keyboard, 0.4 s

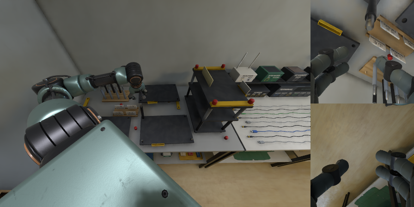R 344 731 -137, 17 98 -2, -61 12 78, 36, tips 0 -27 145, 12 26 147, -12 26 147. L -107 500 478, -6 95 32, -86 11 -49, 35, tips 0 27 145, 12 -26 147, -12 -26 146. Base. Head 40 50. Camera 1542, 0 77 64, 100 0 0

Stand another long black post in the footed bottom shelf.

L> a27 r1 w51 i3 q24 l5
